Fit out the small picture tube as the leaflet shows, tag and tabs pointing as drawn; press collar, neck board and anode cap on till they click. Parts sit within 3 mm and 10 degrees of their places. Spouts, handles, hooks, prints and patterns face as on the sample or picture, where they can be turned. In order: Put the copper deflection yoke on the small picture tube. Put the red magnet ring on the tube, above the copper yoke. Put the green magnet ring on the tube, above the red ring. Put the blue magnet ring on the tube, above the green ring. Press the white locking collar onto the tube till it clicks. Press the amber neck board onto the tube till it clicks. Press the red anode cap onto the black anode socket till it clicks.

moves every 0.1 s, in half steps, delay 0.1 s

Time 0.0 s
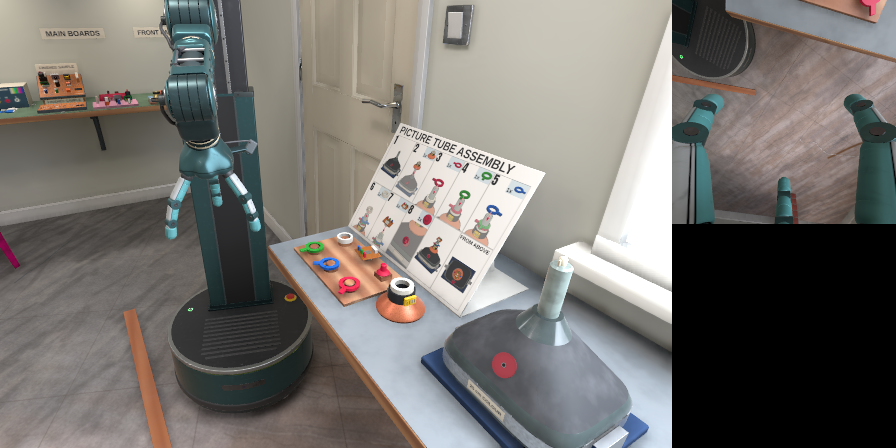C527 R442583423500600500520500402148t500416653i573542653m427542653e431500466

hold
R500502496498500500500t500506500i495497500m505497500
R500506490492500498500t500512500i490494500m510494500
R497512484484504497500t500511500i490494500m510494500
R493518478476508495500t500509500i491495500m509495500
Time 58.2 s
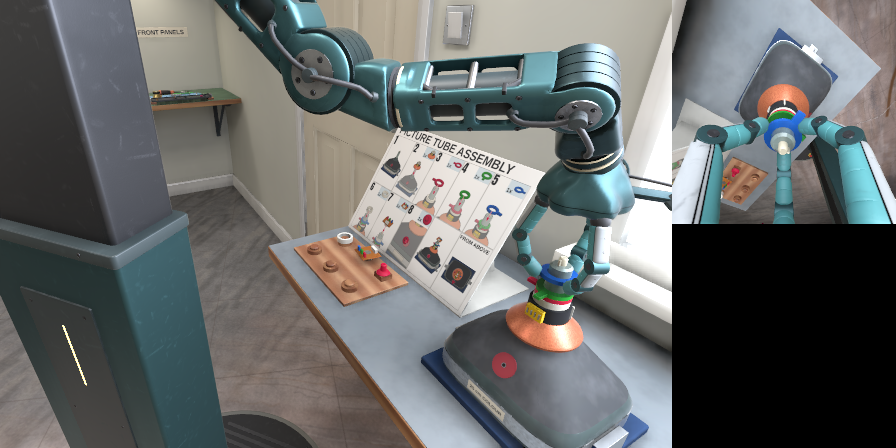C527 R572573361500600500416500446039t500471652i523513652m476514652e497513379

R500520500i485489493
Ri485489493
Ri485489493
R500502500i485489493
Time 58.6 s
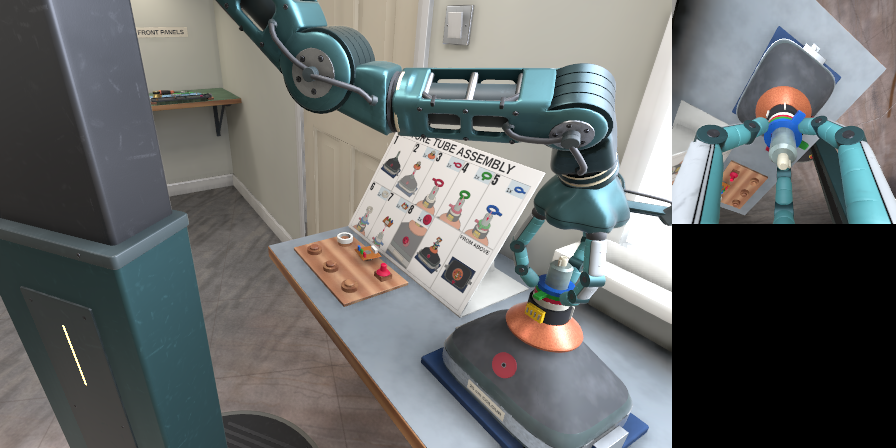C527 R572576361500600500416500446039t500471652i523513652m476514652e497512379

Ri485489493
Ri485489493
Rt500510497i488492495m512493495
Rt500503499i496497499m504498499
R500504502t500499500i501500500m499500500
R500502502t500499500
Rt500498500i501501500m499501500
Rt500498500i502501500m498501500
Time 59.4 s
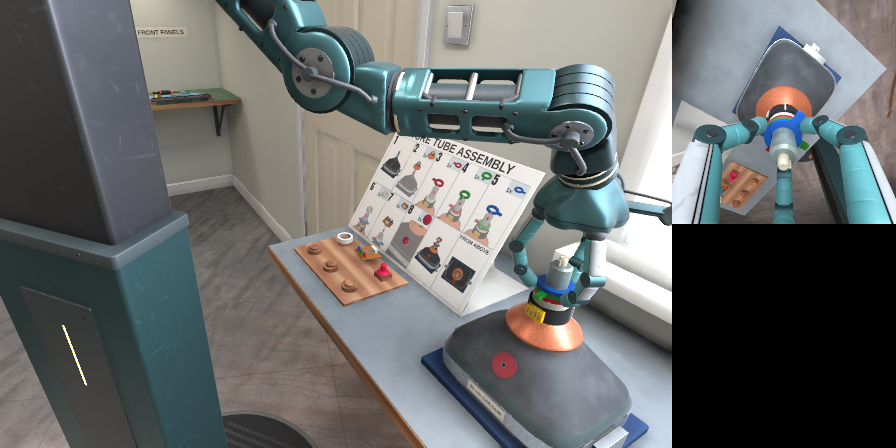C527 R572576361500600500416500446043t500469652i525514652m474515652e497512379

R500498500t500494500i506504500m495503500
R500488500t500493500i509505500m493504500
R498476500i507504500
R498462500
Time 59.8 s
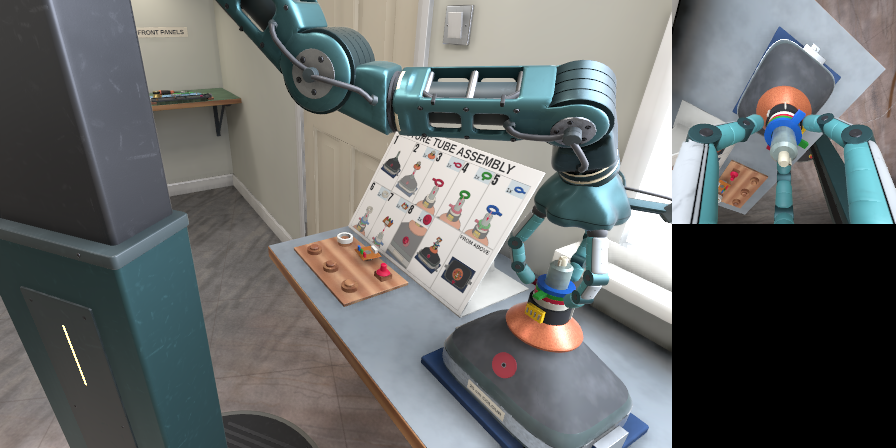C527 R572575361500600500416500446056t500463652i531518653m469518652e497513379

R498450502
R494444510500498500500
R487448526
R472466551500494500500
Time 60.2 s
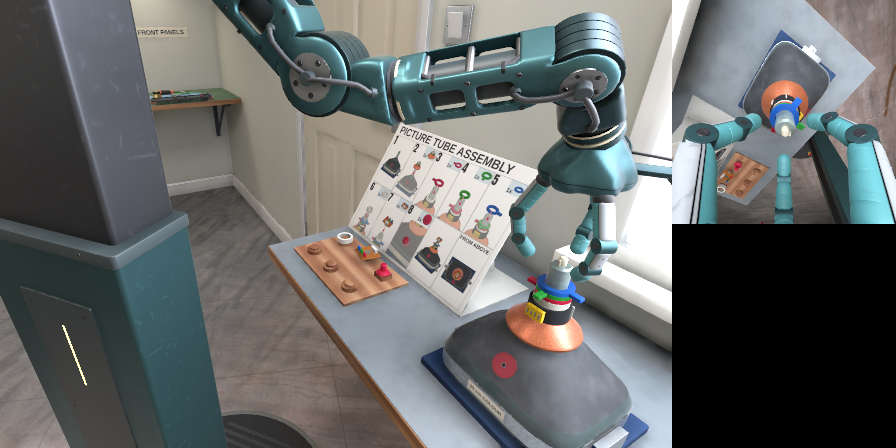C527 R570563363501600499416500445061t500461652i534519653m467519652e496515381

R456486575500492502500
R449502588502490502500
R449512592502488500500
R449518590500488500500
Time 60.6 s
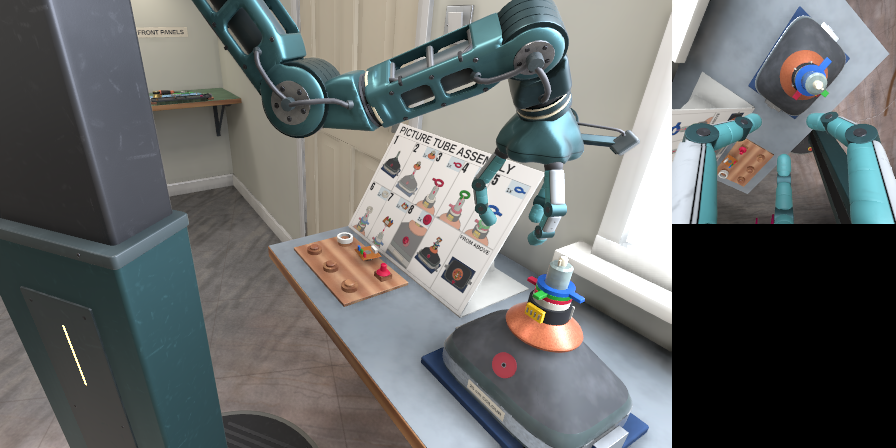C527 R562561379500600500420500440061t500461652i534519653m467519652e489522387

R449524588500488502500
R451528588502490502500
R451532588502490500500
R451534586500488500500
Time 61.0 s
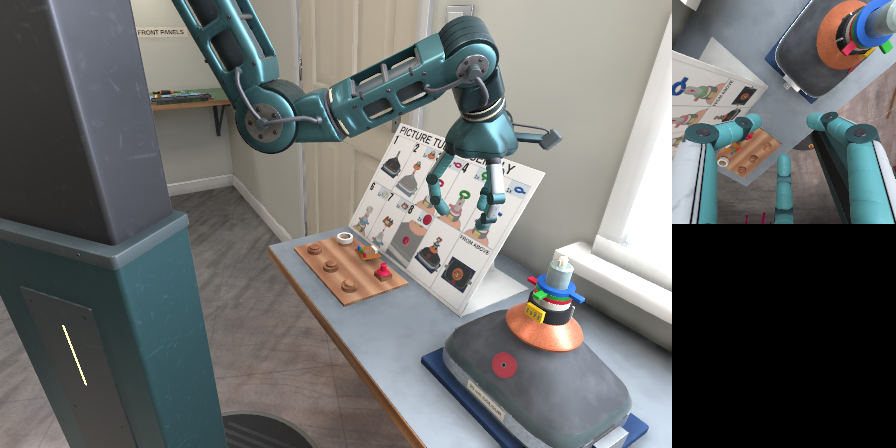C527 R550567398500600500425500434061t500461652i534519653m467519652e477530397

R451536586500488502500
R453538586500488500500
R453538586502488500500
R451538584502488500500
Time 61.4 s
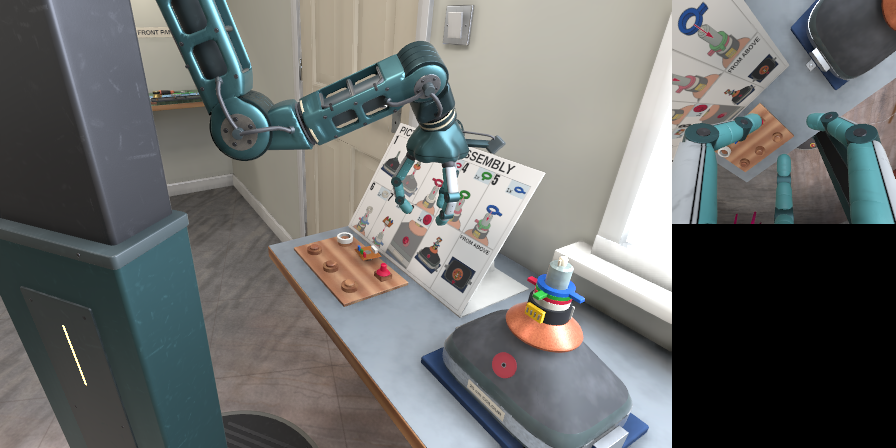C527 R538576419500600500433500426061t500461652i534519653m467519652e463536405

R451538584502490500500
R451538586500490500500
R453538586500488500500
R453538586502488500500
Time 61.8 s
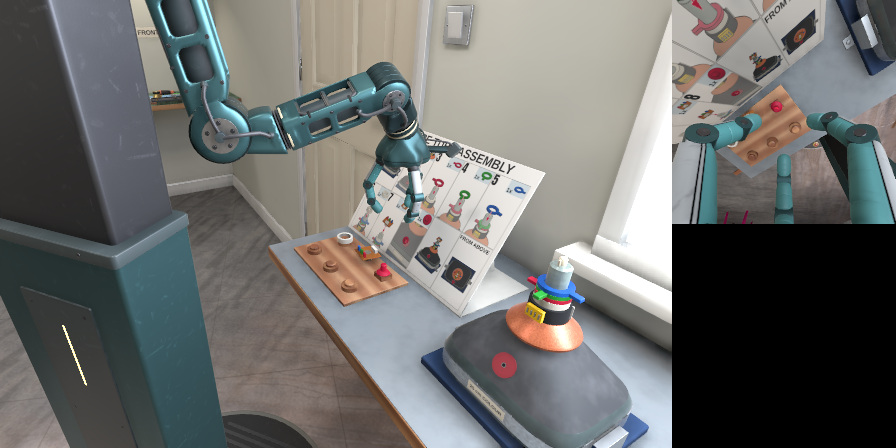C527 R529583435500600499438500422061t500461652i534519653m467519652e455537407

R453538584502488500500
R451538584502488500500
R451538584502490500500
R453540584500490500500
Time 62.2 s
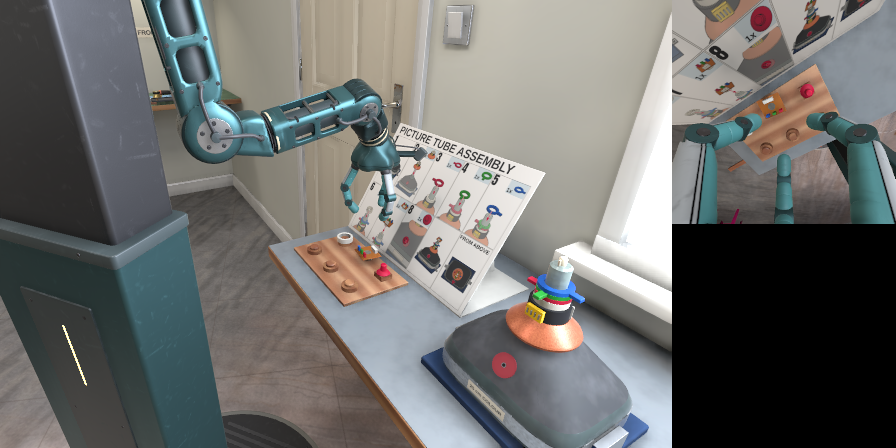C527 R518591454500600500445500416061t500461652i534519653m467519652e450538409

R455546582500490502500
R458554575502490502500
R464562565502492500500
R473562545
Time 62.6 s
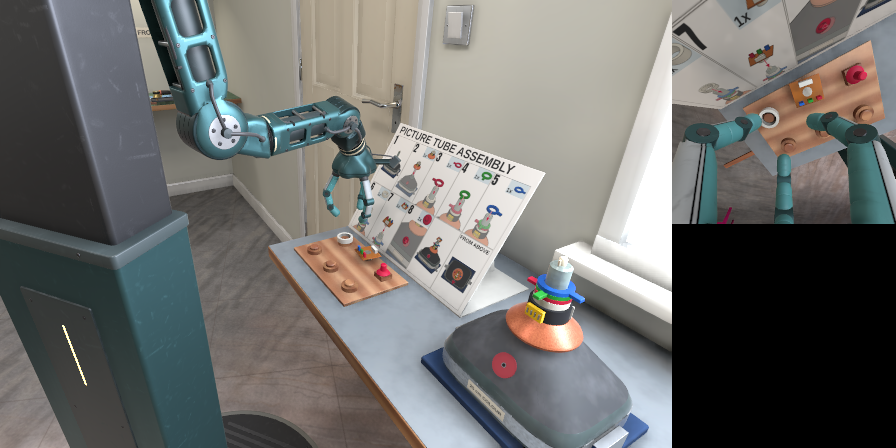C527 R507604472500600499452499412061t500461652i534519653m467519652e451537413

R485554527
R492538512
R496524504
R500510500
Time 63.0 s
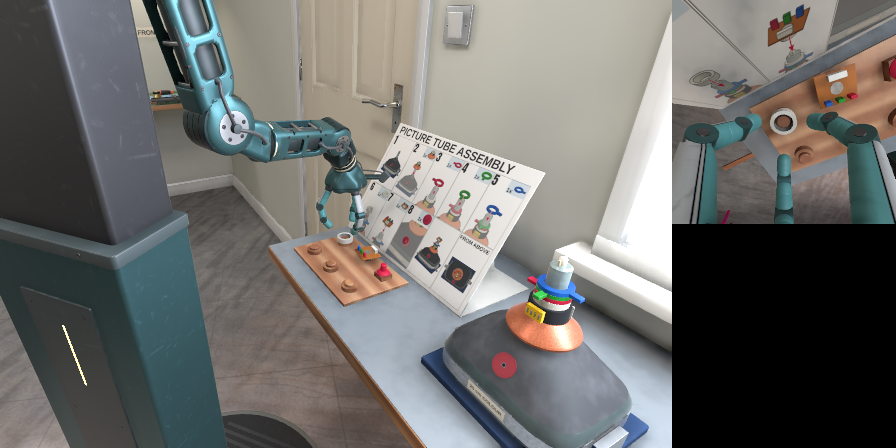C527 R505613476500600499452499412061t500461652i534519653m467519652e452537415

hold
hold
hold
R500510500t500502500i497498500m502499500
R500518500t500504500i495497500m504498500
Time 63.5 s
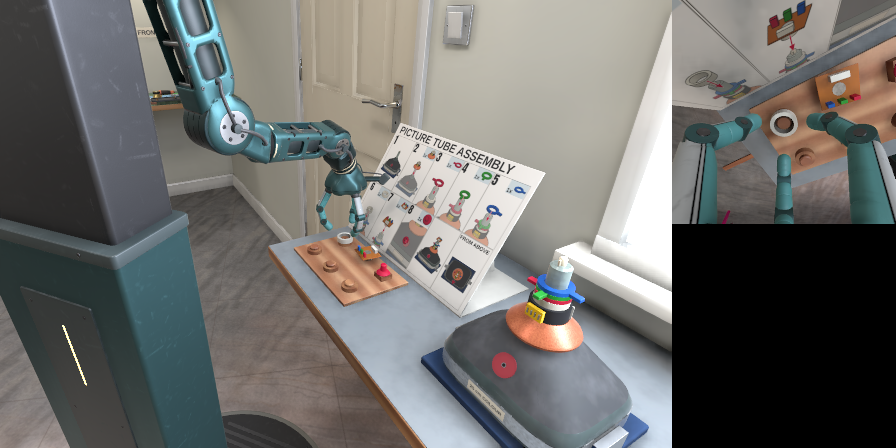C527 R505614476500600500452500412061t500461652i534519653m467519652e452537415

R500520500
R500522500t500504500i495497500m504498500
R500522500t500504500i495497500m504498500
R500518500t500504500m504498500
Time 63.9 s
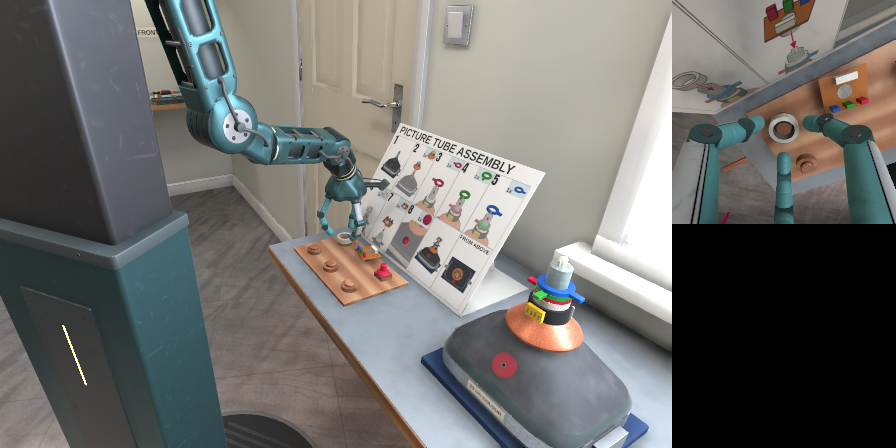C527 R505619476500600500452500412050t500466652i528516653m471517652e454537417

R500512500t500504500i495497500m504498500
Rt500504500i495497500m504498500
Rt500504500m504498500
Rt500504501i495497500m504498500
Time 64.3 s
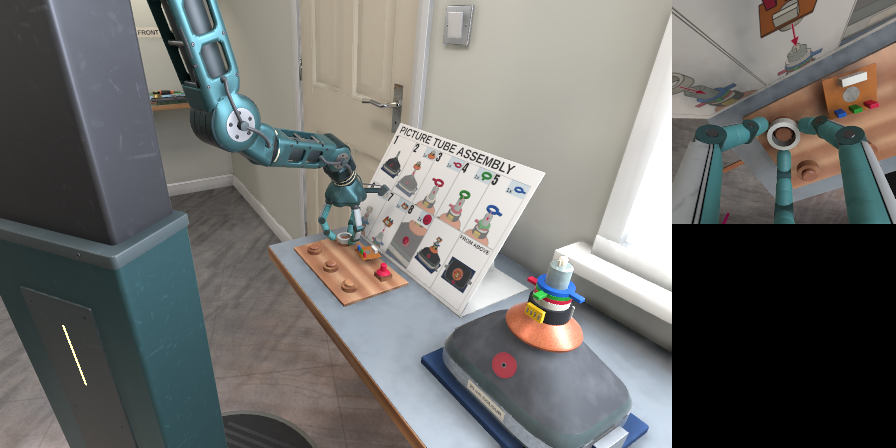C527 R505621476500600500452500412041t500470652i523513653m475515652e454536417

Rt500501501i495497500m504498500
Rt500510496i485492493m514492494
Rt500522489i472484482m528484483
Rt500524487i470483479m530483480
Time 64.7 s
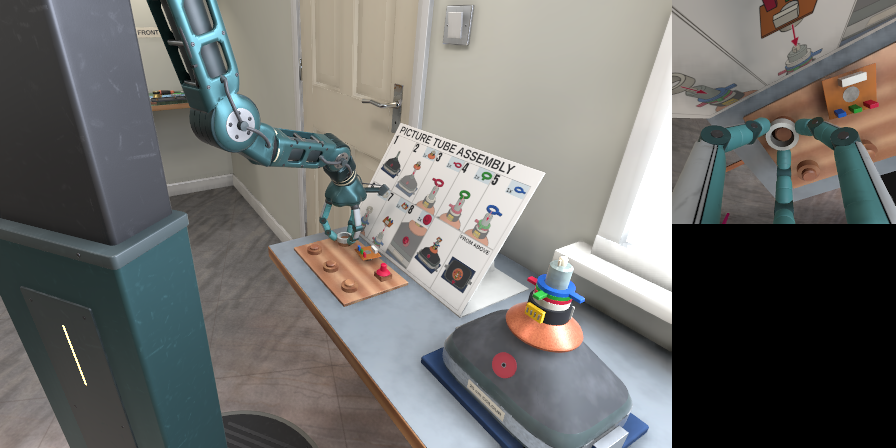C527 R505621476500600500452500412033t500474652i519511652m477513652e454536417

Rt500521490i474485483m527484484
hold
R500498500
R500488498
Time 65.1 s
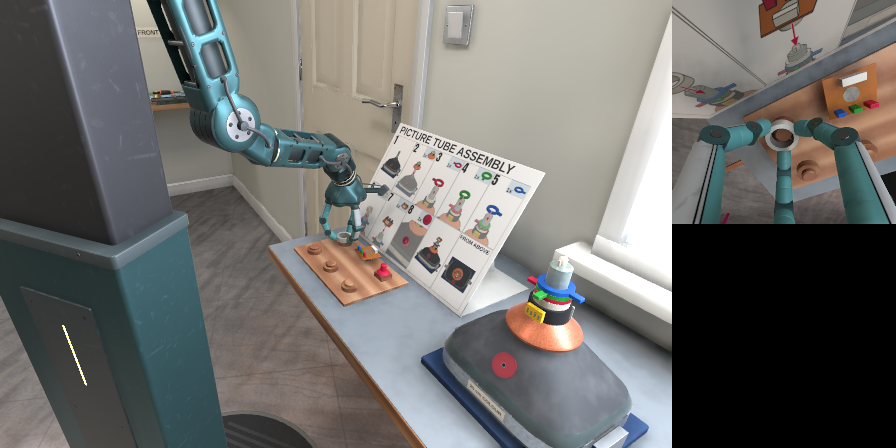C527 R505621476500600500452500412033t500474651i519511652m477513652e454536417

R502476496
R506464490
R511454480500502500500
R521442461500504500500
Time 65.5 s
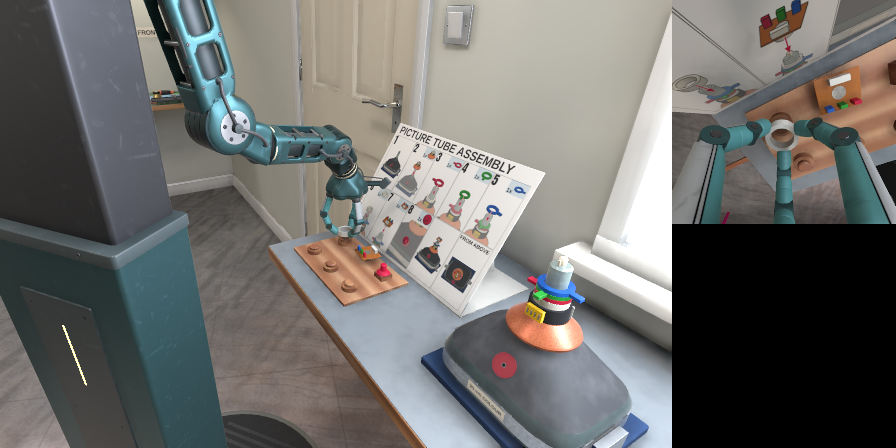C527 R507613473500600500452500412033t500474651i519511652m477513652e452537414

R532436443500506500500
R540442431500510500500t500522489i474485483m528483482
R544448423500512500500t500525488i470483480m532481479
R547452420500514500500t500527485i467481476m535479475
